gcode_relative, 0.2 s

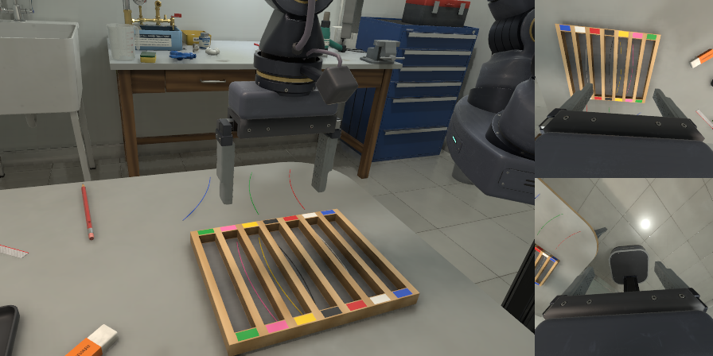R 444 31 1077, 0 0 -100, 0 -100 0, 110. L 440 543 943, 0 0 -100, 76 65 0, 110. Camera 336 927 1162, 25 -85 -47, -94 -32 8

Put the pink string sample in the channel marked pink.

M2
